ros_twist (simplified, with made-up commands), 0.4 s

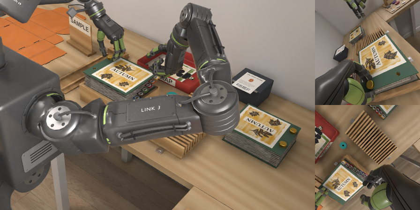R 432 -156 1022, -6 89 -46, 3 -46 -89, 21, tips 15 29 124, 24 64 125, 6 65 125, -10 40 66, -21 39 60. L 506 78 915, 0 0 -100, -16 99 0, 28, tips 15 -25 125, 24 -68 126, 6 -68 126, -10 -41 63, -22 -40 56. Base. Camera -381 -716 1632, 66 43 -62, 59 -80 7

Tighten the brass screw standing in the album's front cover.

right_twist: {linear: {x: 0.001, y: -0.001, z: 0.000}, angular: {x: 0.00, y: 0.00, z: 0.00}}
right_gripper: {position: 0.020}
right_thumb: {thumb_x: 0.000, thumb_y: 0.000, thumb_z: 0.000}
right_index: {index_x: 0.000, index_y: 0.000, index_z: 0.000}
right_middle: {middle_x: 0.000, middle_y: 0.000, middle_z: 0.000}
right_ring: {ring_x: 0.000, ring_y: 0.000, ring_z: 0.000}
right_little: {little_x: 0.000, little_y: 0.000, little_z: 0.000}
left_twist: {linear: {x: -0.003, y: -0.002, z: -0.003}, angular: {x: 0.01, y: 0.00, z: 1.53}}
left_gripper: {position: 0.028}
left_thumb: {thumb_x: 0.000, thumb_y: 0.000, thumb_z: 0.000}
left_index: {index_x: 0.000, index_y: 0.000, index_z: 0.000}
left_middle: {middle_x: 0.000, middle_y: 0.000, middle_z: 0.000}
left_ring: {ring_x: 0.000, ring_y: 0.002, ring_z: 0.004}
left_little: {little_x: -0.001, little_y: -0.001, little_z: 0.006}
cmd_vel: {linear: {x: 0.000, y: 0.000}, angular: {z: 0.000}}
